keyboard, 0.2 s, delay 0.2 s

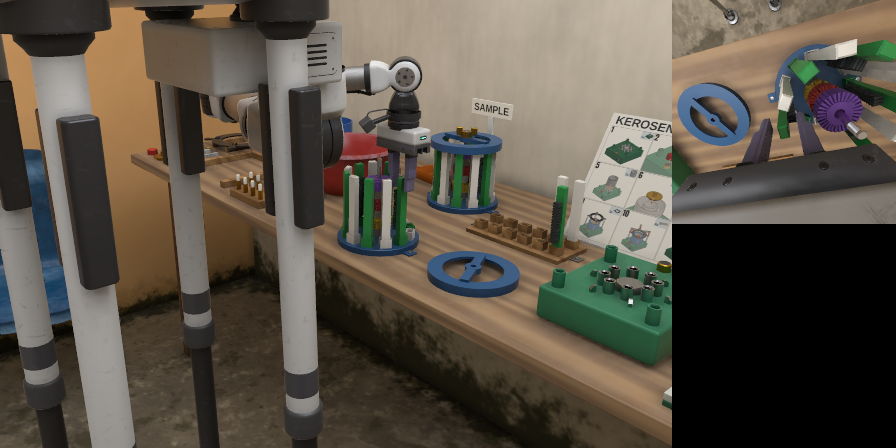R 136 407 1311, 0 100 0, -62 0 78, 34. Base. Camera 558, 0 35 93, 100 0 0

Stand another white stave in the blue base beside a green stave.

> d16 r28 w1 q8
